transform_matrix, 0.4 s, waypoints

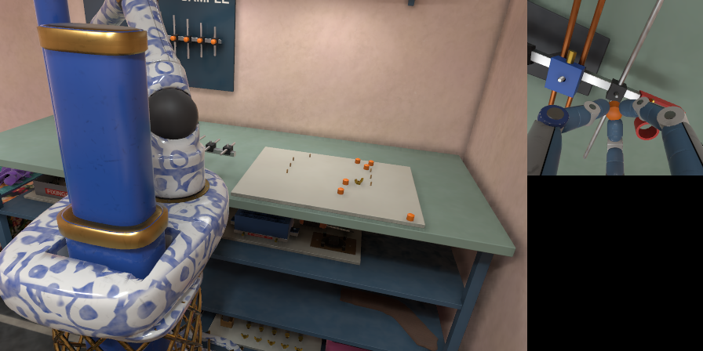R 429 418 143, -1 -1 -100, 18 98 -1, 13, tips 0 -16 145, 12 7 145, -12 7 145. Base. Camera -658 -369 500, 89 20 -41, 24 -97 6
matrix: -0.983 0.182 -0.011 0.429 0.182 0.983 -0.005 0.418 0.009 -0.007 -1.000 0.143; gripper: 0.013; thumb: 0.000 -0.016 0.145; index: 0.012 0.007 0.145; middle: -0.012 0.007 0.145
base: 0.000 0.000 0.000

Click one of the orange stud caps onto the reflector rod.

matrix: -0.983 0.182 -0.023 0.429 0.182 0.983 -0.004 0.419 0.022 -0.008 -1.000 0.136; gripper: 0.000; thumb: 0.000 -0.009 0.142; index: 0.002 0.002 0.140; middle: -0.003 0.002 0.140
